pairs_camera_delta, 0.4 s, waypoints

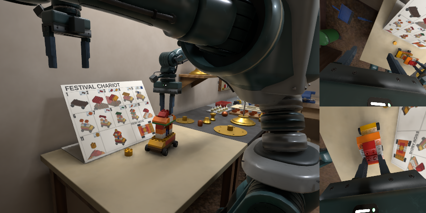R 29 16 814, -3 98 17, -88 -11 47, 30. L -241 -116 521, -4 98 21, 48 -17 86, 88. Base. Camera 346, 3 -98 -21

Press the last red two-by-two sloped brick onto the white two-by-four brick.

R: position x=+0 y=+15 z=+3 rotation rx=+0.0 ry=+0.1 rz=-0.1 grip=-30 | L: position x=+0 y=+0 z=+0 rotation rx=+0.1 ry=+0.0 rz=+0.0 | base forward=+0 left=+0 turn_left=+0.0
